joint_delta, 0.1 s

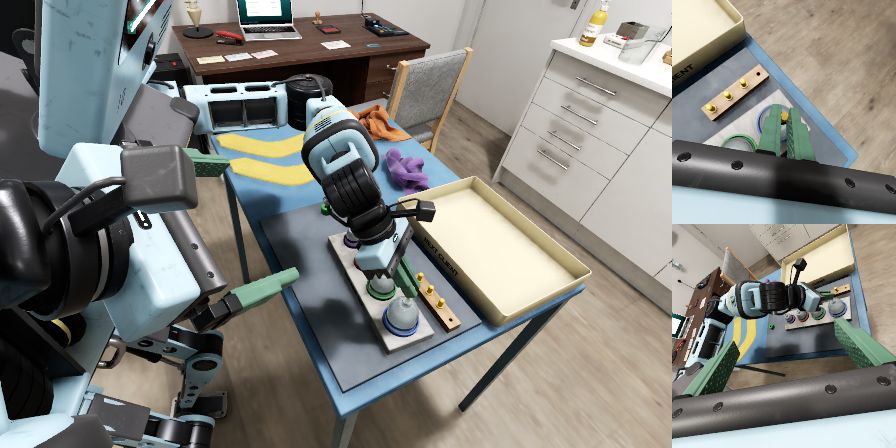R joints 121 57 -19 142 -73 88 74, 317 -166 420, 58 64 -50, 49 -77 -41, 110. L joints 120 17 -87 104 -122 72 59, 555 -52 143, 52 -32 -79, -54 -84 -1, 8. Torso joints 362. Base. Camera 356 -393 638, 12 70 -70, 99 -11 7

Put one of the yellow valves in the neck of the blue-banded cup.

R501500500500500500500500 L489499493500484497510492
